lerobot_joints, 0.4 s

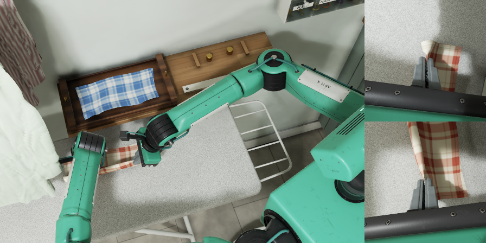R joints 81 -9 -95 76 -111 62 21, 559 277 946, 23 36 -90, 92 -39 8, 2. L joints 94 60 -109 97 -112 76 -70, 628 456 943, 19 30 -94, 92 -38 7, 2. Torso joints 675. Base. Camera -41 532 2311, 40 -29 -87, -59 -81 0
{"right_j1.pos": 81.3, "right_j2.pos": -9.3, "right_j3.pos": -94.7, "right_j4.pos": 75.5, "right_j5.pos": -110.9, "right_j6.pos": 62.4, "right_j7.pos": 21.0, "right_grip.pos": 2, "left_j1.pos": 93.7, "left_j2.pos": 60.4, "left_j3.pos": -108.8, "left_j4.pos": 97.3, "left_j5.pos": -111.7, "left_j6.pos": 76.4, "left_j7.pos": -69.6, "left_grip.pos": 2, "t1.pos": 674.6, "forward.pos": 0.0, "left.pos": 0.0, "turn_left.pos": 0.0}

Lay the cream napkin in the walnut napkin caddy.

{"right_j1.pos": 88.5, "right_j2.pos": -7.7, "right_j3.pos": -90.9, "right_j4.pos": 75.1, "right_j5.pos": -107.6, "right_j6.pos": 67.2, "right_j7.pos": 16.9, "right_grip.pos": 3, "left_j1.pos": 100.0, "left_j2.pos": 58.0, "left_j3.pos": -106.0, "left_j4.pos": 94.5, "left_j5.pos": -107.5, "left_j6.pos": 78.9, "left_j7.pos": -71.8, "left_grip.pos": 3, "t1.pos": 673.9, "forward.pos": -0.1, "left.pos": 0.1, "turn_left.pos": 0.0}
